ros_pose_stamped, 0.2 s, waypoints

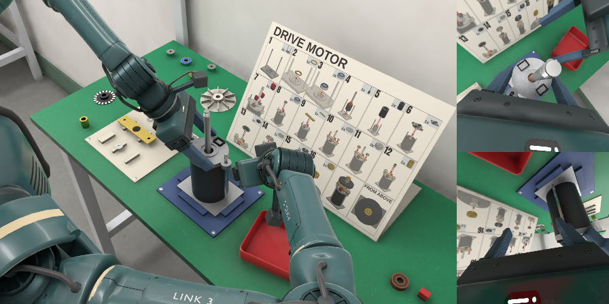R 494 -159 915, 33 60 -72, -88 48 -1, 90. L 444 -72 942, 40 -42 -81, -73 -69 0, 79. Base. Camera 39 -546 1587, 48 49 -73, 72 -70 0
right_pose: {position: {x: 0.4939, y: -0.1590, z: 0.9151}, orientation: {x: -0.476, y: 0.797, z: 0.187, w: 0.320}}
right_gripper: {position: 0.0902}
left_pose: {position: {x: 0.4438, y: -0.0718, z: 0.9421}, orientation: {x: 0.874, y: -0.377, z: 0.281, w: 0.120}}
left_gripper: {position: 0.0791}
base: {forward: 0.0000, left: 0.0000, turn_left: 0.000}

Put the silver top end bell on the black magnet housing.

right_pose: {position: {x: 0.4939, y: -0.1589, z: 0.9158}, orientation: {x: -0.475, y: 0.797, z: 0.188, w: 0.320}}
left_gripper: {position: 0.0941}
base: {forward: 0.0001, left: 0.0000, turn_left: 0.000}
